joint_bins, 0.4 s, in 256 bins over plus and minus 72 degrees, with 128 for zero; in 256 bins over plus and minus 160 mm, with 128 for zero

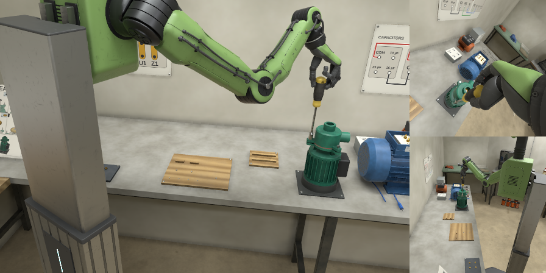R joints 45 25 82 -104 34, 609 -397 385, -9 7 -99, 66 -75 -11, 26, tips 16 26 124, 24 66 125, 5 67 124, -10 41 59. Torso joints 924. Base. Camera -530 -760 767, 72 52 -46, 60 -80 2

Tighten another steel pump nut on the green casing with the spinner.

108 133 153 136 204 30 128 128 128 128 128 128 128 128 128 128 129 127 128 128 128 128
